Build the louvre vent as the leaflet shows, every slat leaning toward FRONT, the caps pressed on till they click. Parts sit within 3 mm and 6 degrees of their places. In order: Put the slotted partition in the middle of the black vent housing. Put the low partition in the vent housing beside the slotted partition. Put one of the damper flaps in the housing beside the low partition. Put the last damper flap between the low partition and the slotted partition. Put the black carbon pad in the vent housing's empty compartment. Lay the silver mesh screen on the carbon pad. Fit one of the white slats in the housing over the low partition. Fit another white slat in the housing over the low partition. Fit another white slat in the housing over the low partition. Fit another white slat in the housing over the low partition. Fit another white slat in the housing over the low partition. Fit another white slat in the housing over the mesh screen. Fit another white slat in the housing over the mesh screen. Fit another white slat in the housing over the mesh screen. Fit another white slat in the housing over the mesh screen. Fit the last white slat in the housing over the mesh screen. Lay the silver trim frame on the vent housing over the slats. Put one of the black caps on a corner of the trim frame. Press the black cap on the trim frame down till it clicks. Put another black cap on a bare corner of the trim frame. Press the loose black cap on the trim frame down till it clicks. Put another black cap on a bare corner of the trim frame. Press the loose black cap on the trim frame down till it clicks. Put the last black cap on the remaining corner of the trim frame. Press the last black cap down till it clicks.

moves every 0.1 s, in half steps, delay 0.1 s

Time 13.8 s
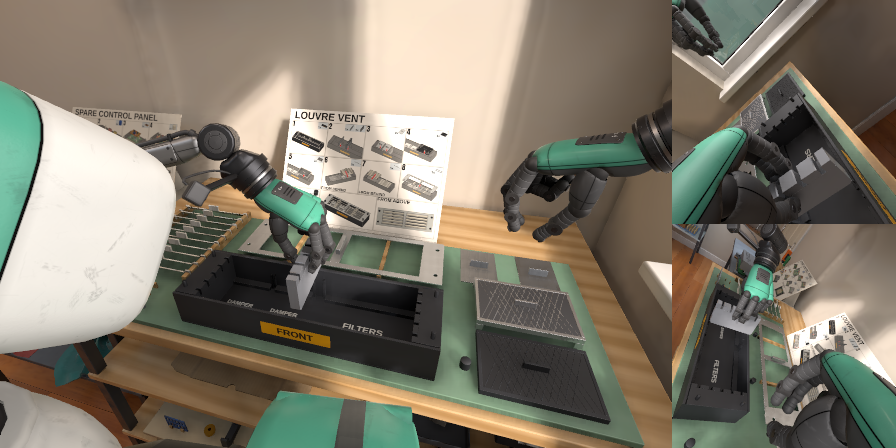C532 R558558343485598512425480564014t515533624i524561625m506561625r490541566l479539560e575559254 L486588362508600504405507529011t515467624i523441625m506442625r490457556l478459551e381554348

L498506502502502500500
L499512504502504502500
L499514504
L500514502
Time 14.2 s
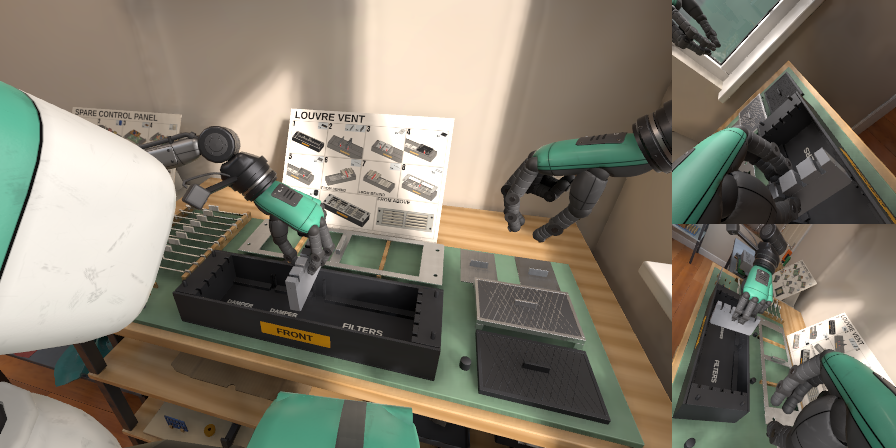C532 R558558343485598512425480564014t515533624i524561625m506561625r490541566l479539560e575559254 L486590363508600505405506531011t515467624i523441625m506442625r490457556l478459551e381555348

L500514500
L500514498t501479492i499511496m500510496l500499500
L500510498
L499508496
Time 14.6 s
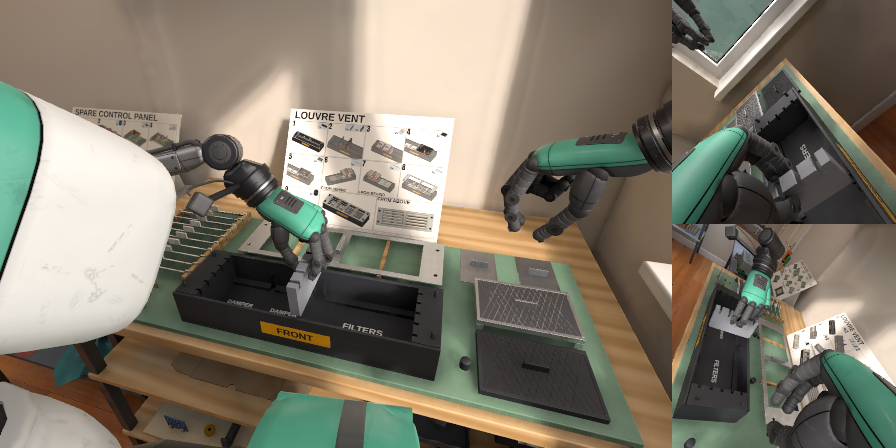C532 R558558343485598512425480564014t515533624i524561625m506561625r490541566l479539560e575559254 L486593363508600505405506531011t515467624i523441625m506441625r490457556l478459551e381556348

L497508496
L498510498
L501508504494500503500
L503504506488502504500
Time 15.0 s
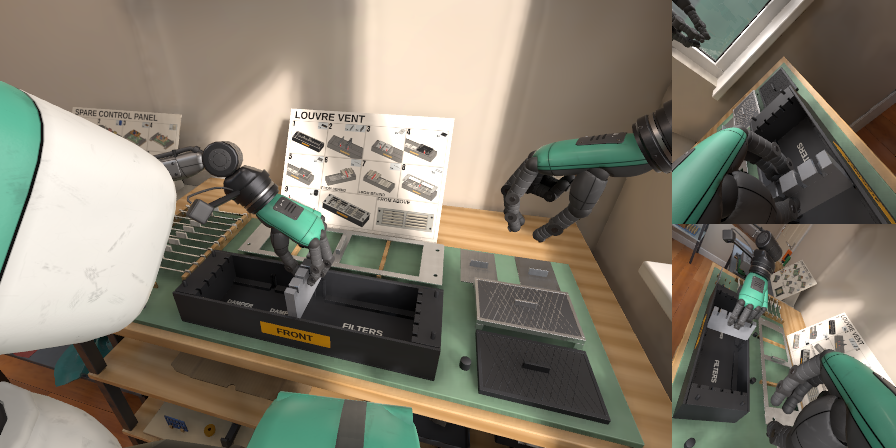C532 R558558343485598512425480564014t515533624i524561625m506561625r490541566l479539560e575559254 L486595363508600505405506531011t514467624i524442625m506441625r490457556l478458551e380558348

L503502506
hold
hold
L498496502
